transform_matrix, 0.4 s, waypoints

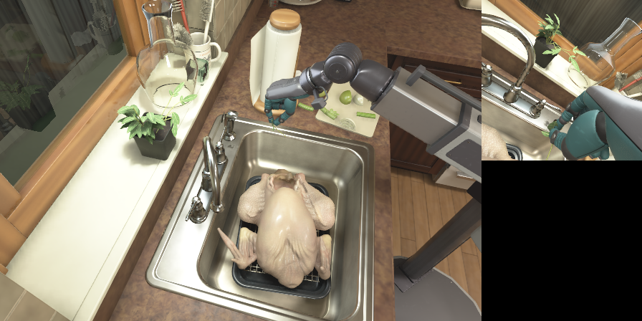R 433 -587 218, 4 -3 -100, 59 -80 5, 0, tips 21 44 121, 21 57 121, 5 29 74, -8 26 68, -18 29 65. Camera 842 -97 814, -34 -54 -77, -86 50 3
matrix: 0.804 0.594 0.039 0.433 0.595 -0.803 -0.028 -0.587 0.015 0.046 -0.999 0.218; gripper: 0.000; thumb: 0.021 0.044 0.121; index: 0.021 0.057 0.121; middle: 0.005 0.029 0.074; ring: -0.008 0.026 0.068; little: -0.018 0.029 0.065

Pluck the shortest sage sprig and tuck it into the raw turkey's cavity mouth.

matrix: 0.553 0.817 -0.165 0.410 0.802 -0.576 -0.158 -0.559 -0.224 -0.045 -0.974 0.135; thumb: 0.022 0.054 0.116; index: 0.020 0.048 0.117; ring: -0.009 0.026 0.068; little: -0.017 0.029 0.065
